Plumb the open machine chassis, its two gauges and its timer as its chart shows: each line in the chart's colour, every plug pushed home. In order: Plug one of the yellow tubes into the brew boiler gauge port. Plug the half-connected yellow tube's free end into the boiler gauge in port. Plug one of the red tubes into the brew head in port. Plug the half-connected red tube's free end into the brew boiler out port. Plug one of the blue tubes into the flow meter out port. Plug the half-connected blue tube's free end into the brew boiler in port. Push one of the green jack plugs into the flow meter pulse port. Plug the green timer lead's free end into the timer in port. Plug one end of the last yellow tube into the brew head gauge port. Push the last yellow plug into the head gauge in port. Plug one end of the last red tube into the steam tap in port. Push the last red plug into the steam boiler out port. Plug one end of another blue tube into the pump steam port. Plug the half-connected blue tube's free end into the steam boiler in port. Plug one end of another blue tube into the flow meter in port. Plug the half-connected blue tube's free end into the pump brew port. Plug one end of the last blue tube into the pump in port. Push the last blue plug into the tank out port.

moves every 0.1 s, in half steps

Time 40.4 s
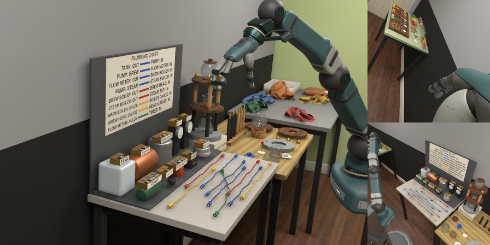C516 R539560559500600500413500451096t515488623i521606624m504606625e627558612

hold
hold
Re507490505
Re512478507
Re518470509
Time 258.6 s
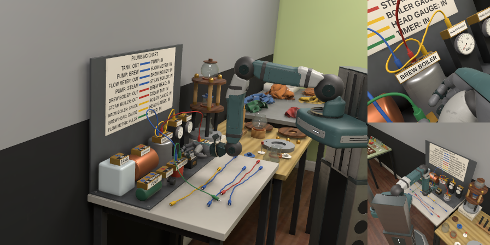C516 R508673720412535469466497594014t518527607i517567608m506543574e568570709

R559486492
R574482481498502499500
R582484465486502491500
R577490450476500480500
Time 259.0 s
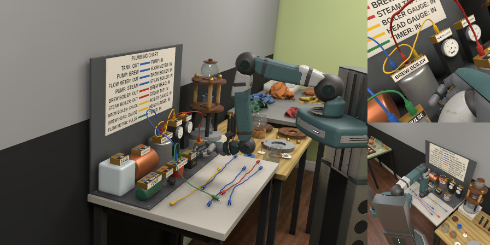C516 R523670715413538468467504594014t517527607i517567608m506543574e569565709

R556496442465500469500
R534506440459502461500
R519510439459504456500
R513512439461506455500
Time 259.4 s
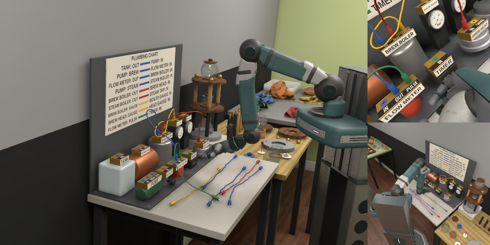C516 R531671703424549458475538589014t517527607i517567608m506543574e571551702

R510512440465508452500
R510510440468508449500
R510510440471510448500
R511512438475512448500
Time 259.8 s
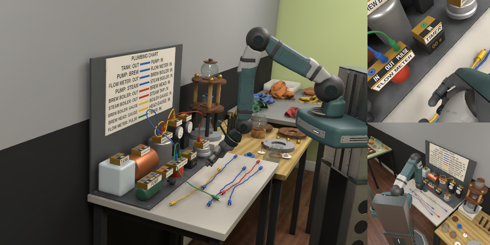C516 R533674690440562450499562578014t517527607i517567608m506543574e575538693

R509512437478514445500
R509512437483514442500
R510512435490514443500
R510512435494516442500
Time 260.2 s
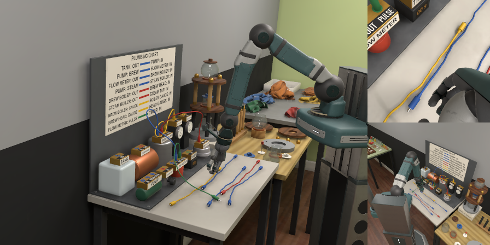C516 R537677677462576448533564570014t517527607i517567608m506543574e576534683

R509512433501516442500
R509514433505516442500
R508514434511514444500
R506516438514512446500
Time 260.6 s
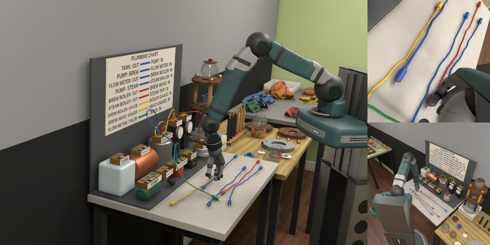C516 R539680664490589455563541566014t517527607i517567608m506543574e573542673

R508518445516510453500
R506524455517508461500
R506530468515506472500
R504534478510504478500
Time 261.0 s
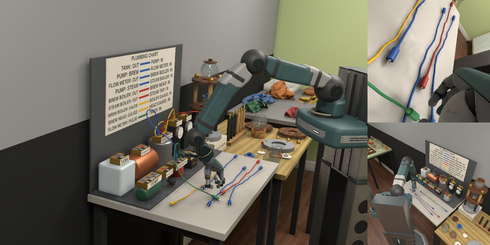C516 R541686655511593465574516566014t518527607i517567608m506543574e568557663

R502532490
R501526498501500496500
R501516503
hold
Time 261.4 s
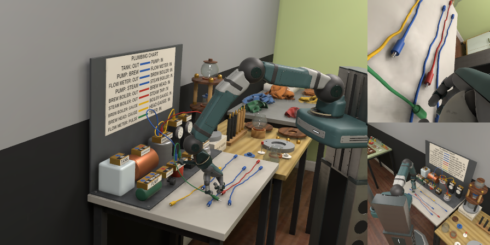C516 R542690654514593467574512566014t518527607i517567608m506543574e566565662

hold
hold
R501506503t500502499i501497499
R502514505499498497500t501509497i502491496m500500498
R502518505t500504499i501496499m500501500
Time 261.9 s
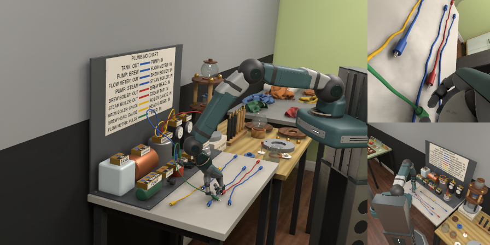C516 R542692655515593466574512566006t518531605i519562606m506543573e566566662

R501518503t500510496i501491496m500500498
R502516501t500499501i500499501m500500501
R502514501t500497502i499504502
Rt500494503
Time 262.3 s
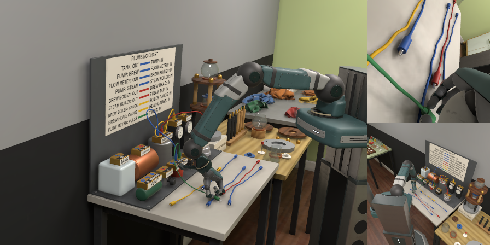C516 R542695655515593466574512566006t518532606i518562607m506543574e565569662

Ri499505502
Rt500499501i500501501
hold
R500500500t500501500i500499500
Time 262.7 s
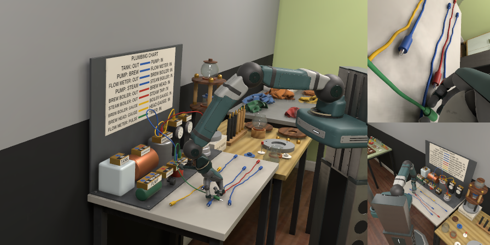C516 R542695655515593466574512566009t518530607i518564608m506543574e565569662

hold
Rt500505500i500495500
hold
Ri501494500
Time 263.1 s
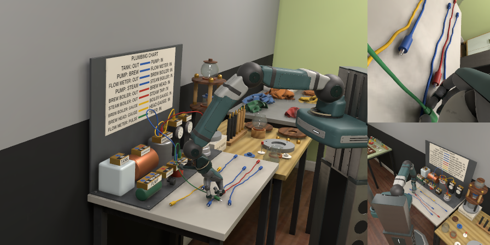C516 R542695655515593466574512566004t518533607i518561609m506543574e565569662

Rt500498499i500499499
Rt500500498i501497498m500500499
Rt501503497i501496497m500500497
Rt501505497i501495497
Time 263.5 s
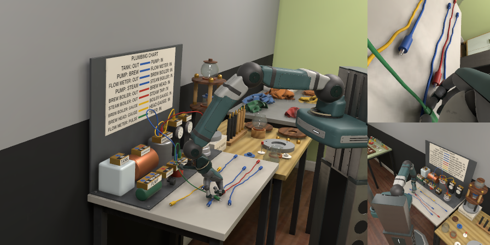C516 R542695655515593466574512566003t518533605i519559608m506543572e565569662

Rt500505498i500495498m500500497
Rm500500497
Ri501495498m500500497
Rt500504499i501494497m500500497
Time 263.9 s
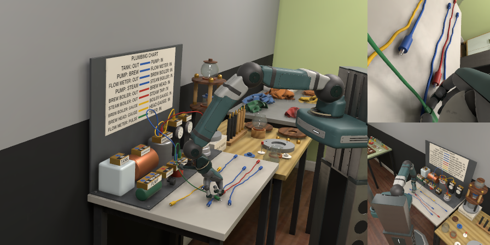C516 R542695655515593466574512566002t518534605i518559608m506543568e565569662

Rm500500497
hold
Rm500500497
hold
hold
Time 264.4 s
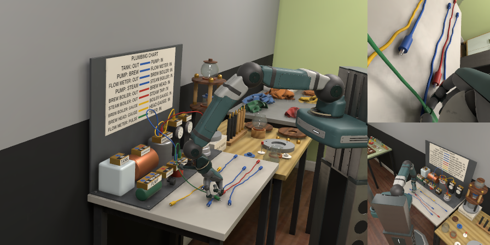C516 R542695655515593466574512566002t518534606i518559608m506543564e565569662

Rm500501498
hold
hold
hold
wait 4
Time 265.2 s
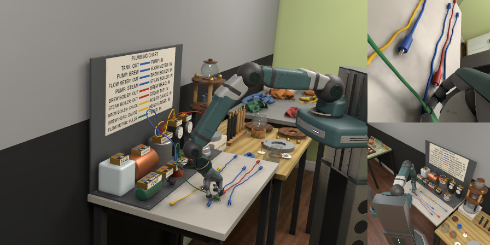C516 R542695655515593466574512566002t518534606i518559608m506544562e565569662

hold
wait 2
Rt500502500i500498499
Rt500499500i500501500
Rt500497500i500503500
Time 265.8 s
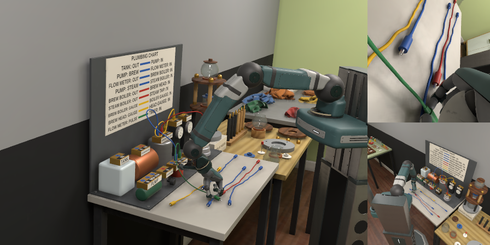C516 R542695655515593466574512566003t518534606i518559608m506544562e565569662

Rt500495500i500504500
hold
Rt500499500i499503500m500499504
Rm500499506
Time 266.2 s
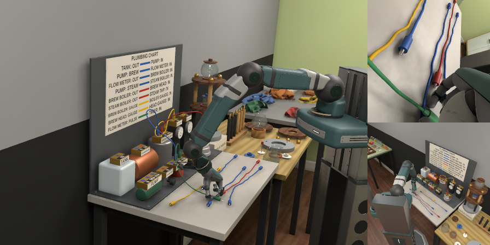C516 R542695655515593466574512566010t518529606i518563608m506544563e565569662

Rm500501507
Rt500500501m500500506
Rm500500505
R503500499
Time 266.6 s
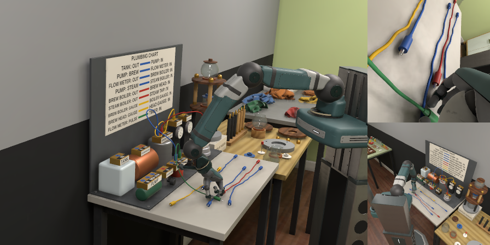C516 R542695655515593466574512566010t518530607i517565608m506544572e565569662

R503500497500498500500m500500502
R504500495m500500502
R504500495500498500500
R503500497
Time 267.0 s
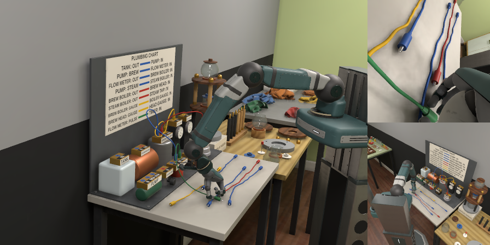C516 R543695654516593466573512567010t518530607i517565608m506543574e566569662

hold
hold
R500500500t500503500i501496500
Rt500505500i501495500
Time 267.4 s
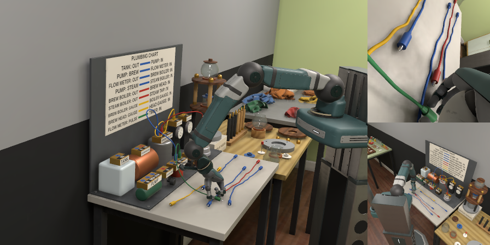C516 R543695654516593466573512567009t518530607i518564608m506543574e566569661

Ri501495500
Ri501495500
Rt500497499i500499499
Rt500499498i500497498m500500499
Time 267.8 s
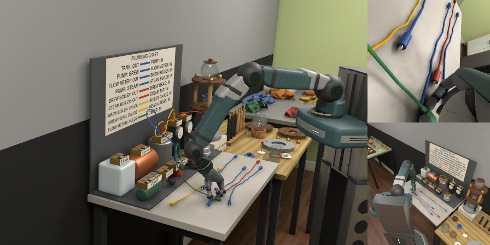C516 R543695654516593466573512567004t518533607i519559609m506543574e566569661

Rt500502498i500496497m500500497
Rt500505498i500495498
Rm500500497
Rt500505498i501495498m500500497
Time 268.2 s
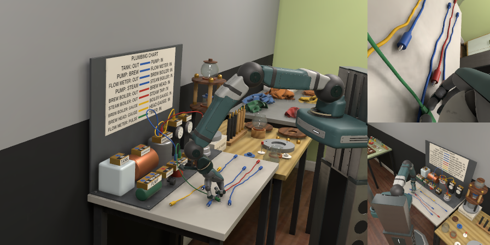C516 R543695654516593466573512567003t518533606i518558608m506544571e566569661

Ri501494497m500500497
Rt500505498m500500497
Rm500500497
Ri501495498
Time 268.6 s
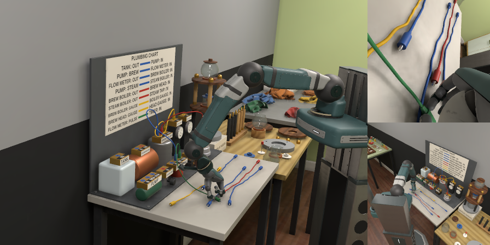C516 R543695654516593466573512567003t518533606i518558608m506544567e566569661

Rt500502499i500498499m500500501
Rt500499500i500501500
Rt500497500i500503500
Rt500495500i500505500
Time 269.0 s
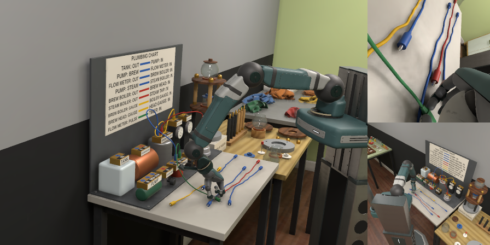C516 R543695654516593466573512567004t518532606i518559608m506544568e566569661

Rt500494501i499507500m500500503
Rt500497500m500500504
Rm500500504
Rm500500503
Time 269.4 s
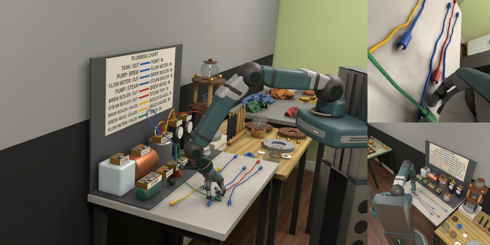C516 R543695654516593466573512567013t518527606i517566608m506543572e566569661

hold
hold
R501502498m500500501
R501502496500498500500
R502504494
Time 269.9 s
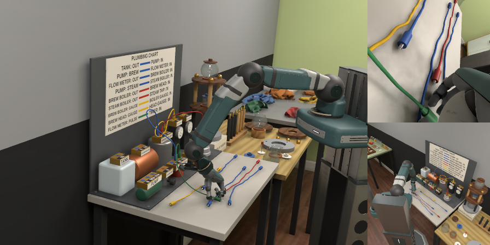C516 R544696653516593466573512568012t518528606i517566608m506543574e566569661

R502504494
hold
hold
hold
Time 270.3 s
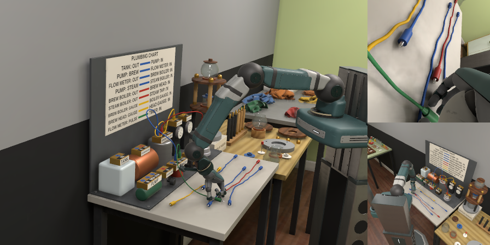C516 R544696653516593467573512568012t518528606i517566608m506543574e566569660

hold
R500502500496496499500
R500502500495492496500t499500501
R501502498493488491500
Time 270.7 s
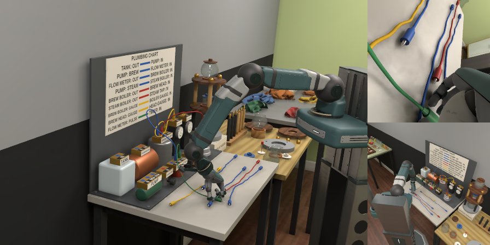C516 R544696653519592465570512570012t517528606i517566608m506543574e566570661

R501502498490484488500i500499500
R501502498489484489500
R500502500490486492500
R502502501492490493500
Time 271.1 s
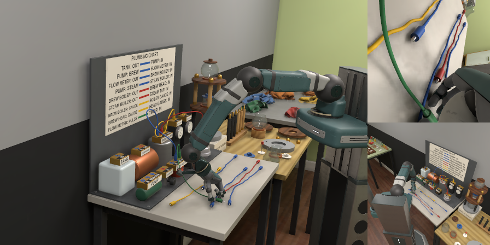C516 R545696652530587461564512576012t517528607i517566607m506543574e565573661

R500502500496494494500
hold
Rt501500500i500501501
hold
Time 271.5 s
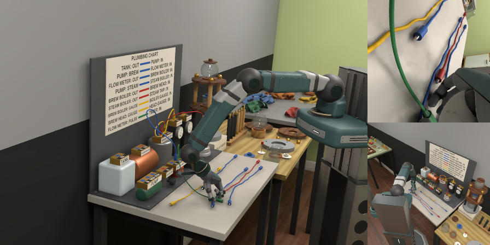C516 R545696652532586461562512577011t517528607i518565607m506543574e565575661

hold
hold
hold
Rt500505500i500495501
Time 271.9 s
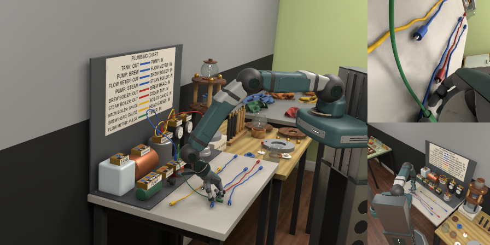C516 R545696652532586461562512577011t517528607i518566608m506543574e565575661

Ri500495500
Ri501495500
Ri501495500
Ri501495500
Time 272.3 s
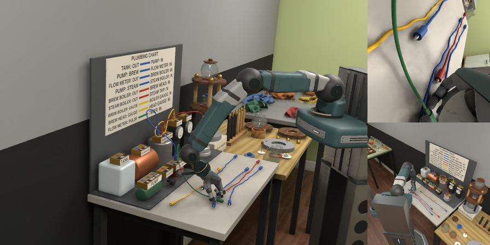C516 R545696652532586461562512577004t517532607i518560608m506543574e565575661

Rt500498500i500495500
Rt500497500i500495500
Ri501495500
Rt501502499i500499499
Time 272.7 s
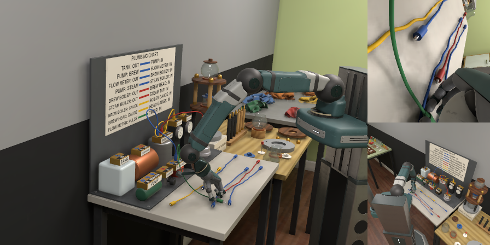C516 R545696652532586461563512577004t517530607i519555608m506543574e565575661

Rt501506498i500498498m500500498
Rt501508497i501496497m500500497
Rm500500497
Rt501506497i501494497m500500497
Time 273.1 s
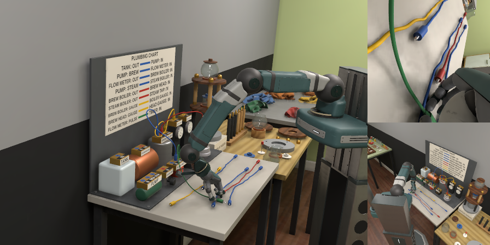C516 R545696652532586461562512577003t517533607i519557608m507543571e565575661

Rt501506497i501493497m500500497
Rm500500497
hold
Rt501507496m500500497
Rt501506497i501495497m500500498
Rt501501499i500501498m500500502
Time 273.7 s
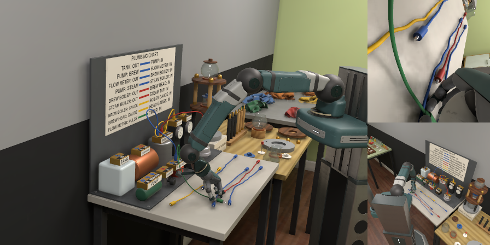C516 R545696652532586461562512577003t517533607i519557608m507544566e565575661

Rt501496500i499508499m500500506
Rt500494500i498510500m500500506
Rt501493500m500500502
Rt500494500i499506501m500500502
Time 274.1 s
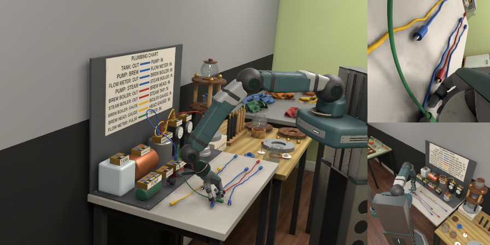C516 R545696652532586461562512577011t517528606i518565607m507543572e565575661

Rm500500502
Rt500498500i499504501
hold
hold
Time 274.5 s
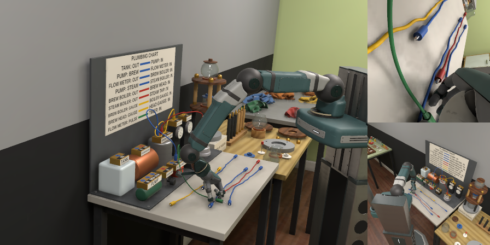C516 R545696652532586461562512577016t517525606i517567607m507543574e565575661

R499498502t500501501
R501492503
R503486499t500501500i500501500
R508482497500498500500t500501500i500498500
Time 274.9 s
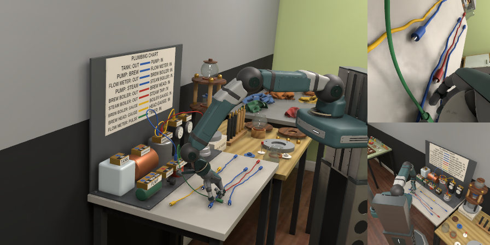C516 R545694652532586461562512577016t517525607i517569608m507543574e565573661

R511484494
R508488495500498500500t500501500i500498500
R506492496500498500500
hold
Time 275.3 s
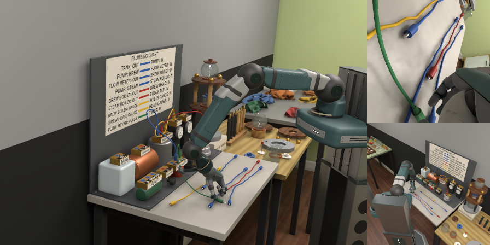C516 R547692651532586461561512578014t517526607i517567608m507543574e566570660

hold
hold
R500502500496496499500t500500499i501498499
R501502498493490497500t500503498i501496498m500500498
R499504497490486494500t500500499i500499500m499500500
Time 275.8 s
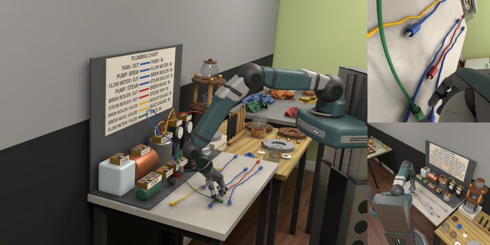C516 R547692650535585460559513580012t517527606i518565607m507543574e566570660

R498506495488484493500t500502500i500498500m500500499
R500510496487486495500t500500501i500500501m500500501
R499512497491488496500t500502500i500497499m500500499
R500516500494494498500t500500501i500501500m500500501
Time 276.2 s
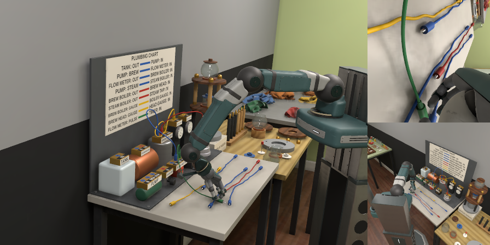C516 R547693649542580457551518584010t517529606i518564607m506543573e566574660

R500518500
hold
R500504500500500500500
hold
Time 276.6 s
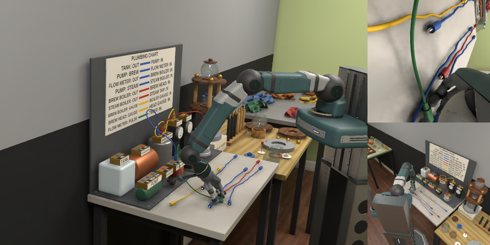C516 R547695649543580457550518584011t517529607i518565607m506543574e565576660

Ri499501501
R500504500503502499500t500505499i500496501
R500504500510508495500
R500504500517514494500
